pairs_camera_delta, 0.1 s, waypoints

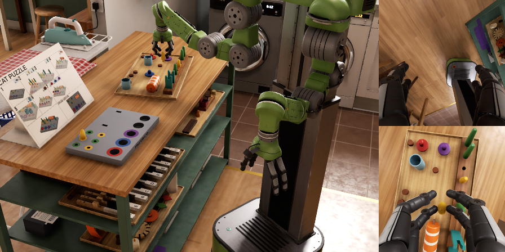R -130 -370 2267, -2 60 80, 100 1 1, 18, tips 18 -17 146, 18 17 147, -18 16 148, -18 -16 148. L 232 160 1430, 0 85 53, -59 -43 69, 126, tips 18 74 147, 18 -74 147, -18 -74 147, -18 74 147. Base. Camera 1016, 1 -85 -53

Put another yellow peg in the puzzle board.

R: position x=-27 y=+3 z=-18 rotation rx=+0.1 ry=-4.3 rz=-2.4 grip=-1 thumb thumb_x=+0 thumb_y=+1 thumb_z=+0 index index_x=+0 index_y=+0 index_z=+0 middle middle_x=+0 middle_y=-2 middle_z=+0 ring ring_x=+0 ring_y=+2 ring_z=-1 | L: position x=+0 y=+0 z=+0 rotation rx=+0.0 ry=+0.0 rz=+0.1 | base forward=+0 left=+0 turn_left=+0.0
